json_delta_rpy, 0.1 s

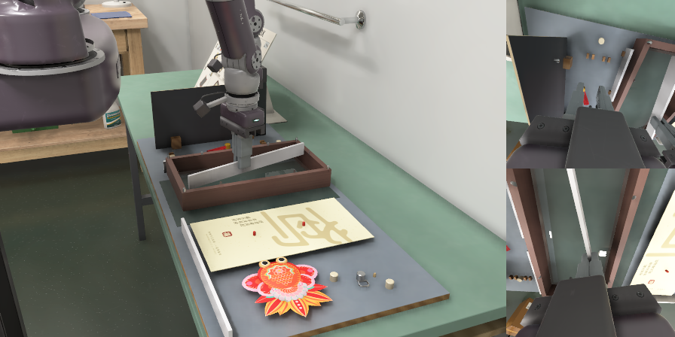R 395 96 76, -1 0 -100, 28 -96 0, 5. L 476 300 108, 1 0 -100, 0 -100 0, 26. Base. Camera 100 -819 524, 30 85 -44, 94 -33 0

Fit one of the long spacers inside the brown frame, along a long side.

{"right": {"position": {"x": -0.1, "y": -5.9, "z": -3.5}, "rotation": {"roll": -0.1, "pitch": 0.2, "yaw": -3.4}, "grip": 0.00}}
